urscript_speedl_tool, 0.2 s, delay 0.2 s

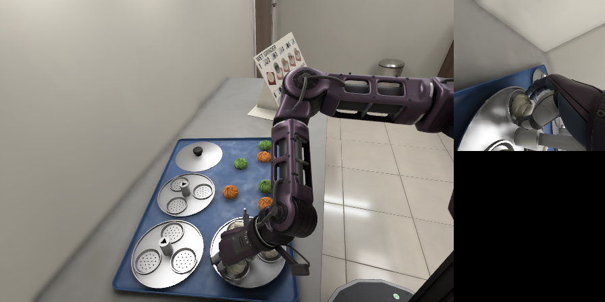R -30 514 271, -10 95 29, -97 -3 -25, 43, tips 12 12 105, 20 67 105, 5 67 105, -8 34 55, -18 33 50. Base. Camera 555, -6 61 79, 100 9 0

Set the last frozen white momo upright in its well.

speedl(in_tool([0.002, 0.001, -0.004, 0.00, 0.00, 0.00]), a=5)
rq_move(133)
set_thumb([0.000, 0.000, 0.000])
set_index([0.000, 0.000, 0.000])
set_middle([0.000, 0.000, 0.000])
set_ring([0.000, 0.000, 0.000])
set_little([-0.001, 0.000, -0.005])
set_base([0.000, 0.000, 0.00])
